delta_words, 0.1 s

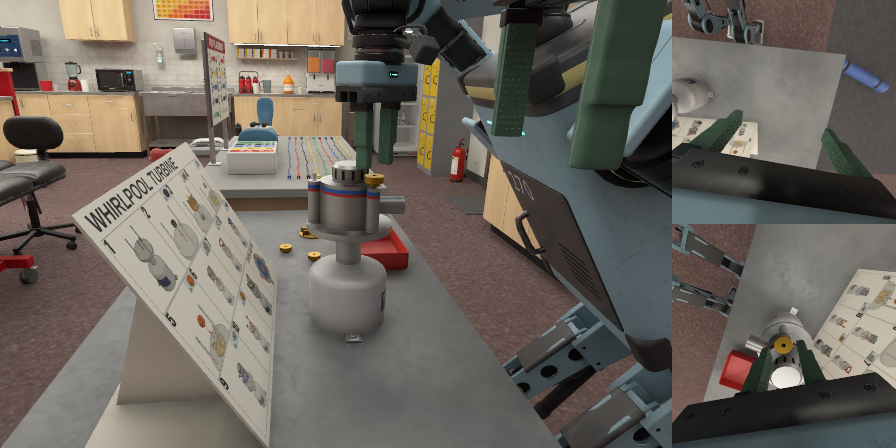R 55 103 584, 0 100 0, -71 0 -70, 35. L 123 27 260, 0 100 0, -4 0 -100, 110. Base. Camera 375, 0 32 95, 100 -1 0

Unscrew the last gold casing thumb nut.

R down 5 cw 25 L right 0 B500500500
